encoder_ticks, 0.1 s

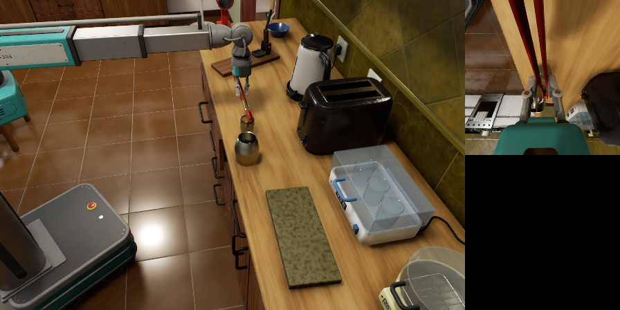R joints 36 182 182 -14 -90 85, 703 -538 111, -14 -19 -97, 86 -52 -2, 16. Torso joints 701. Camera -23 -1247 785, 50 52 -69, 72 -69 0
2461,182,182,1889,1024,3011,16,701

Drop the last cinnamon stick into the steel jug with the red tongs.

2461,182,182,1889,1024,3011,8,701
